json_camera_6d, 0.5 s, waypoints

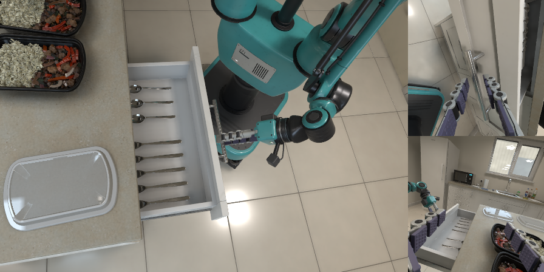R -225 -346 630, 31 93 -22, -93 25 -25, 116. L 66 11 824, -82 14 55, -57 -18 -80, 33. Camera 800, 17 -35 -92
{"right": {"position": [-0.225, -0.346, 0.630], "rotation": [0.181, -0.281, -0.942, -0.935, 0.248, -0.254], "gripper": 0.116}, "left": {"position": [0.066, 0.011, 0.824], "rotation": [0.015, 0.973, -0.230, -0.569, -0.181, -0.802], "gripper": 0.033}}

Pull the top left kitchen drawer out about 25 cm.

{"right": {"position": [-0.225, -0.346, 0.630], "rotation": [0.183, -0.281, -0.942, -0.935, 0.247, -0.255], "gripper": 0.116}, "left": {"position": [0.132, 0.000, 0.780], "rotation": [0.012, 0.974, -0.228, -0.564, -0.181, -0.805], "gripper": 0.103}}
